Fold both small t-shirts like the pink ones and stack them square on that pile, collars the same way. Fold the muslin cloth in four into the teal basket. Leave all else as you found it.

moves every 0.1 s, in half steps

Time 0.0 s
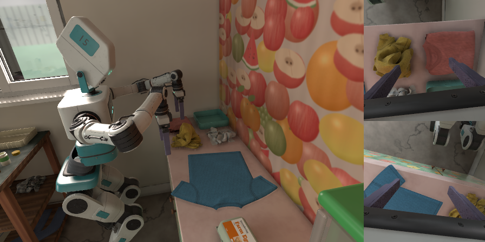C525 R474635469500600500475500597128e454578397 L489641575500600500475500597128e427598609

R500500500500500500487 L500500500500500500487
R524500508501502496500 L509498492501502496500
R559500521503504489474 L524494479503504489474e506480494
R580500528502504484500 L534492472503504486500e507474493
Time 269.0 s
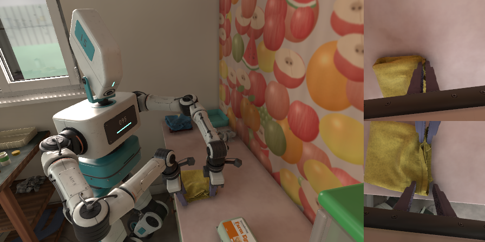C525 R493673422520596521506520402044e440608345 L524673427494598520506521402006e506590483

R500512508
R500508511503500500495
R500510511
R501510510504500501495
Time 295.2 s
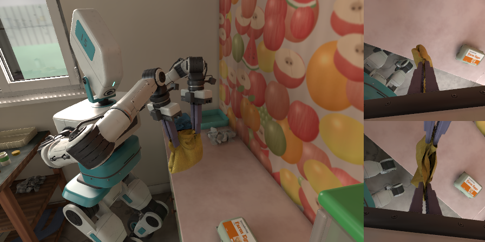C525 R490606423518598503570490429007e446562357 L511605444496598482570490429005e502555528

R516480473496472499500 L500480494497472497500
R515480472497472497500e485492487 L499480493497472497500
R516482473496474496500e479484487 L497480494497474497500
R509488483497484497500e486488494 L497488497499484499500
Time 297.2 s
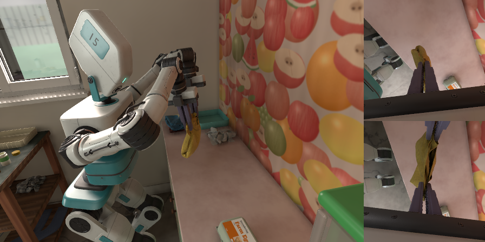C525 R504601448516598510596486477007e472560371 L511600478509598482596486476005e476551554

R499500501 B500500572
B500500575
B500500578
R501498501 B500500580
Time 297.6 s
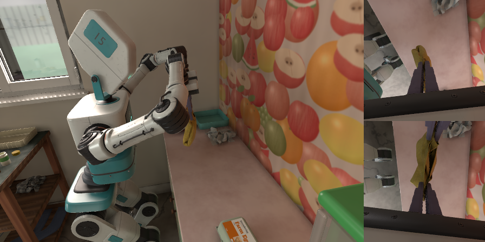C525 R505601473513598514599486500007e492560390 L505600503513598484599486500005e453551569

B500500581
B500500581
R499500499 B500500581
B500500580
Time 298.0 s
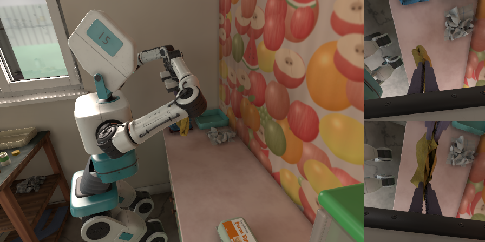C525 R499601498510598517596486525007e507560415 L491600528517598488596486524005e425551579

B500500578
B500500575
L500500500 B500500572
B500500569
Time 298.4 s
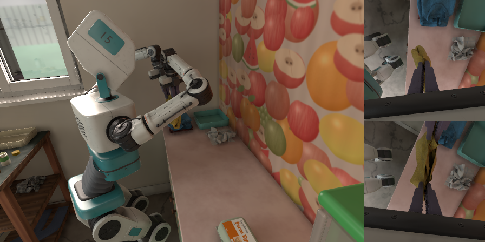C525 R488601520505598518588486546007e515560441 L474600547519598492588486546005e397551581

B500500564
B500500559
B500500554
B500500548
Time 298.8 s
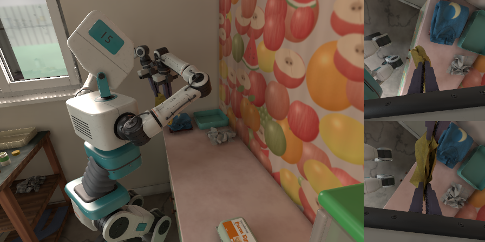C525 R477601534502598519578486561007e518560463 L458600559520598496578486561005e375551578

B500500541
R501500499 B500500534
L501500499 B500500527
B500500520
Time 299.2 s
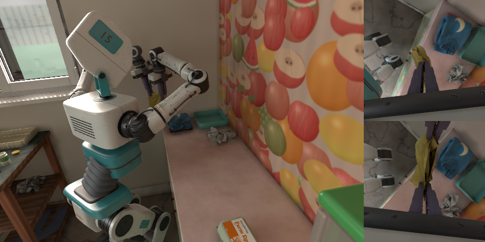C525 R470601541500598519571486569007e517560475 L448600564520598498572486568005e363551575

B500500512
R501500499 L503500500
hold
hold
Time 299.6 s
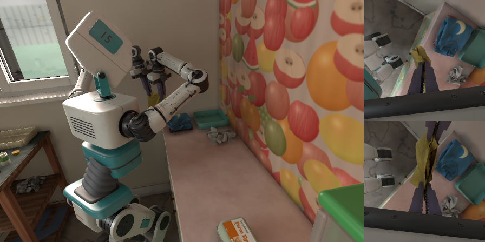C525 R469601542500598519570486570007e517560477 L447600564520598498571487569005e361551574

hold
hold
hold
hold
hold
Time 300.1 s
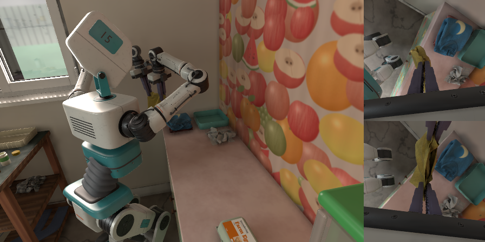C525 R469601542500598519570486570007e517560477 L447600564520598498571486569005e361551574

hold
hold
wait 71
R514502526504490496500 L510502516504490496500
R527502549509480495500 L516502531509480495500
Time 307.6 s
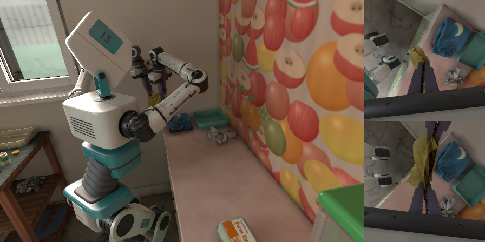C525 R471601546501598521566483573007e517561478 L449600567522598502567484572005e361551574

R531504559510478493500 L519504537510476493500
R531502559511478492500 L521504536511476492500
R530502557511478492500 L518504536511478492500
R530502557510478493500 L519502537510478493500
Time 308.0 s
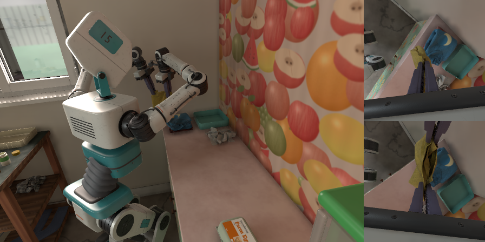C525 R478602559502596529552474581007e516564481 L453601575526596513552474581005e361550573

R531504559510478493500 L519502537510476493500e509488492
R531504559511478492500 L519502537510476493500e507486490
R531502556511478492500 L518502536511478492500
R530500557511476492500 L516502537511478492500
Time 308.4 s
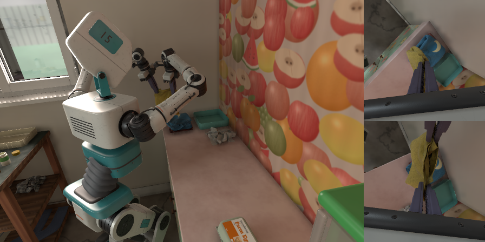C525 R485603572501593536536466587007e515566484 L457601583528593526536465587005e364548572

R530502557511476492500 L516502537510476493500
R530502557511478492500 L518502536511476495500
R520508556514482495500 L515508536513480496500
R513512554516484496500 L511514534516482496500
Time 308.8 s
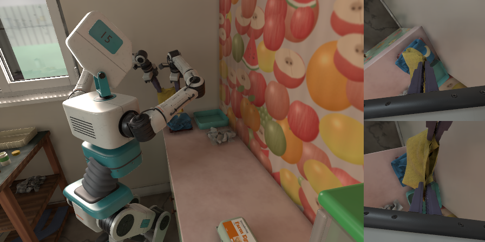C525 R490604584499589545520456588007e514570487 L460603591526589538520456588005e368547571

R512512553517484497500 L511516534517484497500
R510514551516484499500 L512514533516484499500e526492489
R510514551516484499500 L511514534516482499500
R509514553518484499500 L509512533516482499500
